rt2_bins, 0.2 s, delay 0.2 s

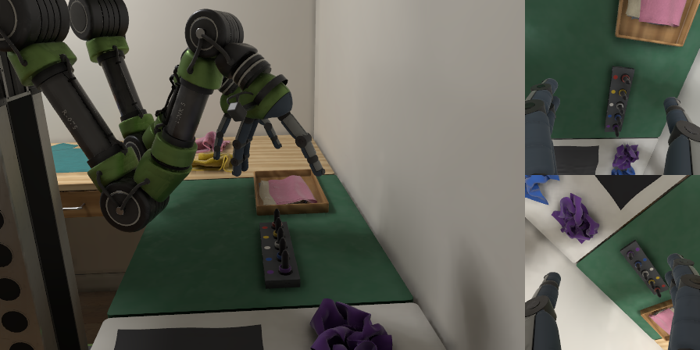R 514 -356 277, 15 0 -99, -83 54 -12, 126, tips 0 -76 145, 12 75 147, -12 74 147. L 466 -26 219, 12 0 -99, 99 4 12, 126, tips 0 75 146, 12 -74 147, -12 -74 147. Base. Camera 465 -1064 509, 3 94 -33, 100 -4 -2

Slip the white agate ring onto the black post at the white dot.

0 127 130 127 128 128 129 0 128 128 128 128 128 128 128 128 128 126 135 129 128 128 129 0 128 128 128 128 128 128 128 128 128 128 128 128
